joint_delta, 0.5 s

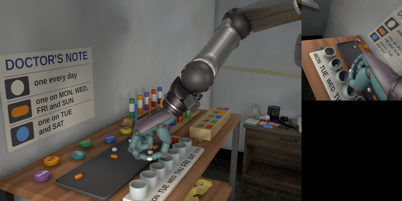R joints 48 104 60 113 25 -54 -103, 486 106 45, 0 0 -100, 96 28 1, 3, tips 18 33 106, 18 59 108, 7 44 64, -10 42 57, -22 41 52. Torso joints 803. Base. Camera 320 747 362, 24 -94 -24, -97 -25 0

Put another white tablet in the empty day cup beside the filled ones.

R505522483523466475519497t501503499i501497498m500500500r500501500l500500500 B500500500
